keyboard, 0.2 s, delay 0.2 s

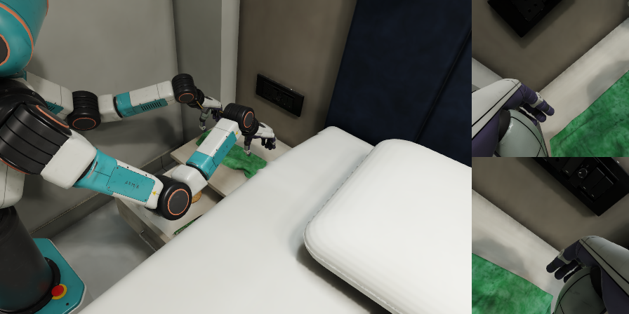R 104 823 922, 1 100 0, 76 -1 65, 60, tips 15 10 122, 21 85 123, 4 85 123, -12 85 119, -27 86 105. L -56 823 1045, 0 100 0, -69 0 -73, 60, tips 15 -10 122, 21 -85 123, 4 -85 123, -12 -86 120, -27 -87 105. Camera 1035, 3 69 73, 100 -4 0

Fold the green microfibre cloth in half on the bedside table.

R> a1 f1 w1 e1 L> d1 r8 w2 i1
